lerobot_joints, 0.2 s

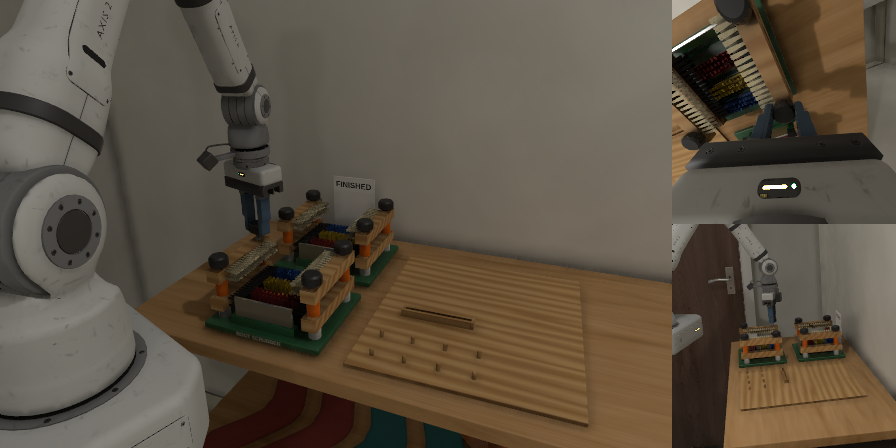R joints -27 30 117 0 32 -155, 477 214 138, 1 0 -100, -3 100 0, 30. Torso joints 535. Camera -41 -498 491, 66 65 -38, 69 -72 -2
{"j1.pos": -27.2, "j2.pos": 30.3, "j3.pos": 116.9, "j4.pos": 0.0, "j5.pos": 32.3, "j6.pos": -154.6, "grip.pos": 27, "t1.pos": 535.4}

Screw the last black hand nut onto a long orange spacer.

{"j1.pos": -27.3, "j2.pos": 30.8, "j3.pos": 117.2, "j4.pos": 0.0, "j5.pos": 31.6, "j6.pos": -154.6, "grip.pos": 0, "t1.pos": 535.4}
